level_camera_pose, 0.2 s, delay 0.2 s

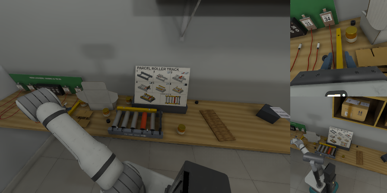R -623 620 624, 0 60 80, 99 14 -10, 37. Base. Head -70 39. Camera 698, 0 63 78, 100 0 0
R344655406500560580599514490037 B500500500 E500500

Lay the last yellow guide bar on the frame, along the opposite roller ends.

R344657405500560580598514489037 E501500
